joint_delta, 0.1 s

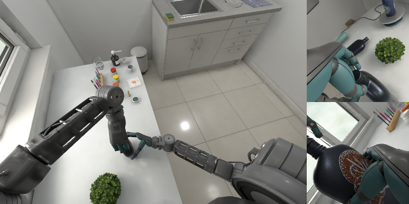R joints -21 13 -16 100 118 -30 -28, 406 -36 127, 13 99 -5, 99 -13 2, 96, tips 15 -13 122, 22 112 120, 5 111 123, -12 111 120. L joints 88 1 -101 74 116 -106 -136, 412 -34 260, 1 0 -100, 86 -50 0, 40, tips 15 -20 124, 21 -74 126, 4 -75 125, -13 -75 122. Torso joints 425. Base. Camera 211 -46 814, 39 -35 -85, -67 -74 0

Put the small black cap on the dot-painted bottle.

R497498501498500498495499t493538502i500477506m499481503r499486504 L489562518531559594695501t500500500i500500500m500500500r500500500 B500500500
